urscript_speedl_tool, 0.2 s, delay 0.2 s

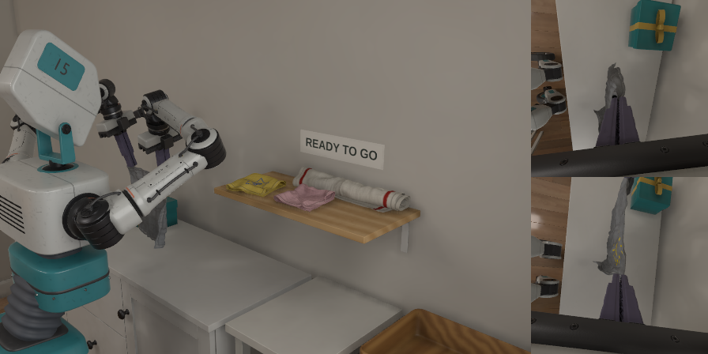R -318 490 1668, 0 94 33, 73 -23 65, 2. L -457 486 1808, 26 96 8, 53 -21 82, 2. Base. Camera 839, 0 29 96, 100 1 0

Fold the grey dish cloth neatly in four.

speedl(in_tool([0.000, 0.000, 0.000, 0.00, 0.00, 0.00]), a=5) # right
rq_move(249) # right
speedl(in_tool([0.000, 0.000, 0.000, 0.00, 0.00, 0.00]), a=5) # left
rq_move(249) # left
set_base([0.000, 0.000, 0.00])
